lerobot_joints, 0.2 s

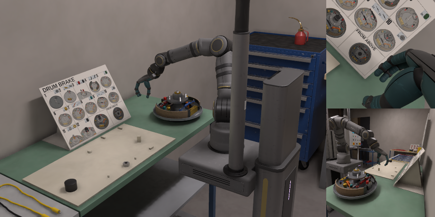R joints 65 32 61 98 -26 31 -2, 557 -91 1007, 1 5 -100, 100 8 1, 36, tips 13 15 104, 20 64 105, 5 63 105. Torso joints 548. Base. Camera -596 1320 1689, 55 -74 -38, -81 -58 -3
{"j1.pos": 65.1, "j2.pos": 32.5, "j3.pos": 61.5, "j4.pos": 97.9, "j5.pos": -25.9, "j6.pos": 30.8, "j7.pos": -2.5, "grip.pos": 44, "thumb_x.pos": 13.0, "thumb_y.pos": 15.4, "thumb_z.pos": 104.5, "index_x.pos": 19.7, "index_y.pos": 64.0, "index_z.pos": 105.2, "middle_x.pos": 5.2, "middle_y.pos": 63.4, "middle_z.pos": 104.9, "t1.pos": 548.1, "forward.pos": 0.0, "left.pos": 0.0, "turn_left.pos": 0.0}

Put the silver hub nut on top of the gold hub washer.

{"j1.pos": 51.5, "j2.pos": 30.3, "j3.pos": 56.2, "j4.pos": 98.5, "j5.pos": -29.0, "j6.pos": 28.6, "j7.pos": 6.3, "grip.pos": 31, "thumb_x.pos": 14.0, "thumb_y.pos": 27.4, "thumb_z.pos": 102.5, "index_x.pos": 19.7, "index_y.pos": 57.0, "index_z.pos": 104.2, "middle_x.pos": 5.2, "middle_y.pos": 57.5, "middle_z.pos": 103.9, "t1.pos": 548.1, "forward.pos": 0.0, "left.pos": -0.1, "turn_left.pos": 0.0}
